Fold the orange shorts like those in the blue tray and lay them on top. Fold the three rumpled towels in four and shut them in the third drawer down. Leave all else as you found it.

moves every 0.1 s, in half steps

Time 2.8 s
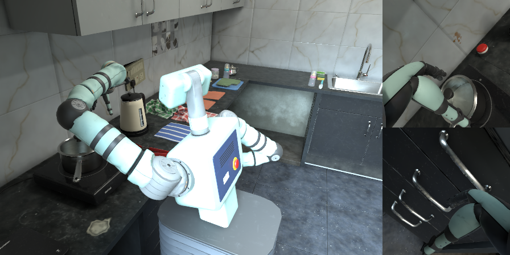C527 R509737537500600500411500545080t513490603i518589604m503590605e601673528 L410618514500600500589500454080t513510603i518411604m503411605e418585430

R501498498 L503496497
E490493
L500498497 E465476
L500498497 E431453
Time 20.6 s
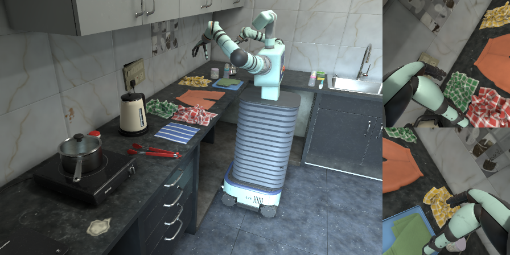C527 R594626841501600499400501505080t513490603i518589604m503590605e687604841 L519599683500600500573500432080t513510603i518411604m503411605e565581604

R503536498e494554502 L502536496e500536500
R502536499e492552503 L502534496e500536500
R502532499e492548503 L502532499e500534500
R502532499e494544502 L502534499e503532501
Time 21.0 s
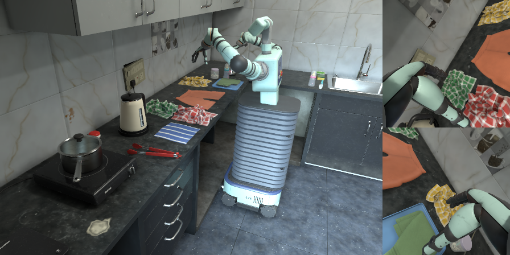C527 R594635841501600499400501505080t513490603i518589604m503590605e686616841 L519607683501600500573499432080t513510603i518411604m503411605e565589605

R502534499e494548502 L503534498e506532501
R503534498e492550503 L503534498e506532501
R503532498e492548503 L503534498e510528500
R503532498e494546502 L503532498e516522502
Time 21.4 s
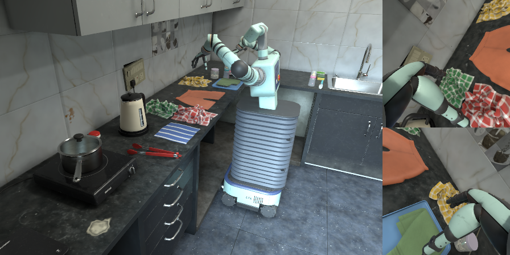C527 R594643841501600499400501505080t513490603i518589604m503590605e685627841 L519616683501600499573499432080t513510603i518411604m503411605e567596605

R503530498e494544502 L503528498e519518504
R504520499e492542503 L505520497501500502500e522518507
R504506499501500502500 L508506497e523506506
R503498498 Le515494504
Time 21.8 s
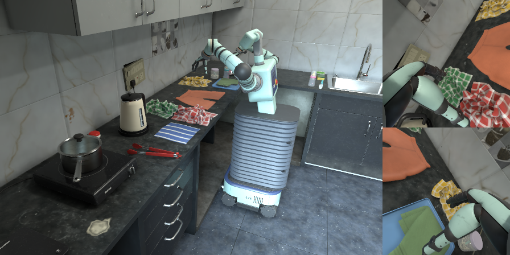C527 R595648841500600500400500505080t513490603i518589604m503590605e684636842 L519621683500600500573500432080t513510603i518411604m503411605e572598606

hold
hold
L501500497
hold
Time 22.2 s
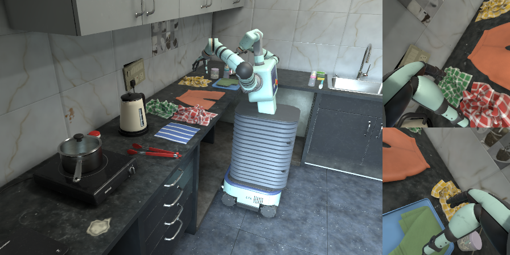C527 R595648841500600500400500505080t513490603i518589604m503590605e684636841 L520620682500600500573500432080t513510603i518411604m503411605e573597606

hold
R499500503498500501500
R497504509497500502500
R492508517493498504500e489526505 Le496502501
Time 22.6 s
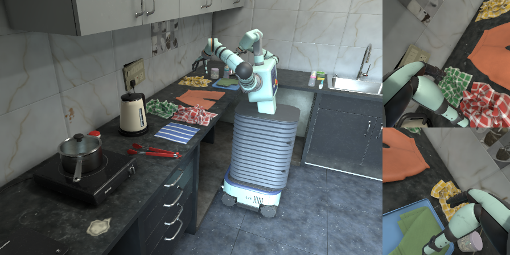C527 R594649842499600498400499505080t513490603i518589604m503590605e684636842 L520620683500600500573500432080t513510603i518411604m503411605e573597606

R485514525490498507500e481540508
R475520527488496511500e472548509
R466526525486494512500e463556510
R454532521485490510500e449558513
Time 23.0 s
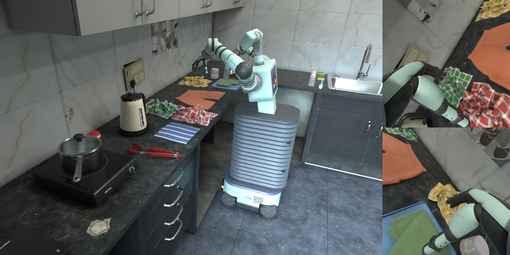C527 R589653848492599489400493502080t513490603i518589604m503590605e678647844 L520620683500600500573500432080t513510603i518411604m503411605e573597606

R440540514485486510500e434562513
R425542503485482510500e421560512
R410542488485476510500e406556511
R395540470487472509500e392546508
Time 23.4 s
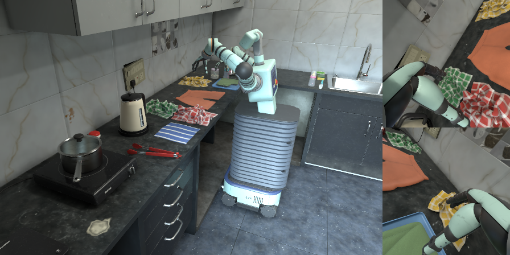C527 R572663849489596475402486489080t513490603i518589604m503590605e661659847 L520620683500600500573500432080t513510603i518411604m503411605e573598606

R384536453493468507500e381534503
R380528437499464506500e372520497
R380516422503462505500e368504490
R386506413511462505500e372488485
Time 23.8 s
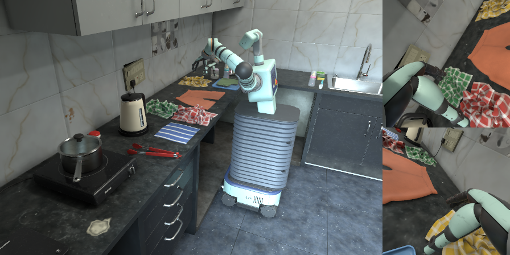C527 R545670836494595469409483463080t513490603i518589604m503590605e633663847 L520620683500600500573500432080t513510603i518411604m503411605e573597606

R395498409515462504500e380474480
R409492412518464505500e388464474
R422486417522466504500e400456471
R436482427524470503500e415454471
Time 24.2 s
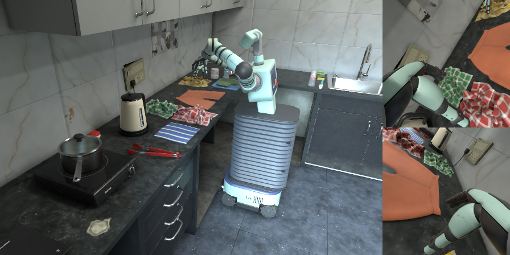C527 R524670817501598482424489436080t513490603i518589604m503590605e608655842 L520620683500600500573500432080t513510603i518411604m503411605e573597606

R448480441522476504500e429456471
R460482455519482504500e446460474
R473484467517486503500e461466478
R485488478511490502500e474478484
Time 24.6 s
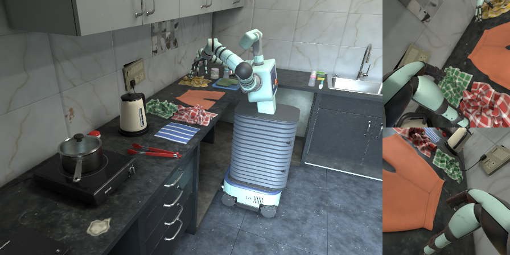C527 R514667807501600497435499424080t513490603i518589604m503590605e595645837 L519620682500600500573500432080t513510603i518411604m503411605e573597606

R493490490
R501496497501500502500
R502498499501500502500
hold
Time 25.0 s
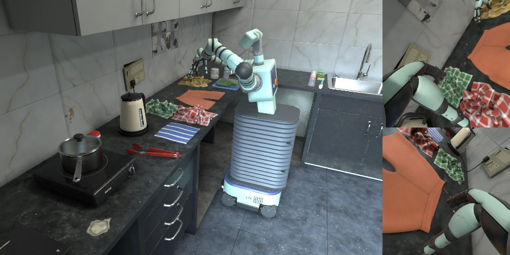C527 R512666806500600500436500423080t513490603i518589604m503590605e594644836 L520620682500600500573500432080t513510603i518411604m503411605e573597606

R503496501
hold
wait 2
R504496502
hold
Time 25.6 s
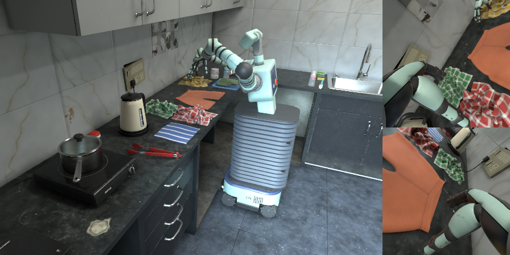C527 R513666806500600500436500423080t513490603i518589604m503590605e594644836 L520620682500600500573500432080t513510603i518411604m503411605e573597606

hold
R501498497t500501500i500499500m500499500 L520510533500512500500t500499500i500501500m500501500
R499500496500498500500t500504501i500498501 L534522564500522500500t500496501i500502501e372590514
R498502497t500501500i500498501m500498500 L536526575500524500500t500499500i500502501m500502500e345610535
